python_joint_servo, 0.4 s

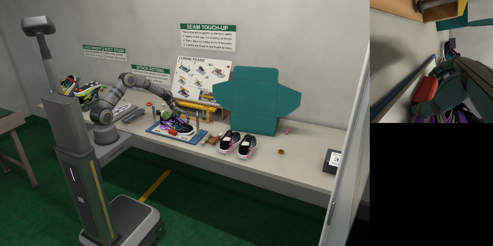R joints 5 50 -16 83 -49 62 80, 455 -282 35, -50 -24 -83, 25 -96 13, 58, tips 13 3 105, 17 73 105, 3 74 105. Torso joints 501. Base. Camera -864 -1192 922, 73 49 -48, 53 -85 -7
arm.servo_j([0.092, 0.881, -0.283, 1.445, -0.858, 1.077, 1.393])
arm.gripper.move(0.058)
arm.move_thumb(0.013, 0.003, 0.105)
arm.move_index(0.017, 0.073, 0.105)
arm.move_middle(0.003, 0.074, 0.105)
torso.move(0.501)
base.move(0.000, 0.000, 0.000)

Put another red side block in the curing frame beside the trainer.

arm.servo_j([0.089, 0.875, -0.276, 1.416, -0.846, 1.106, 1.368])
arm.gripper.move(0.070)
arm.move_thumb(0.013, -0.005, 0.103)
arm.move_index(0.017, 0.082, 0.105)
arm.move_middle(0.003, 0.082, 0.105)
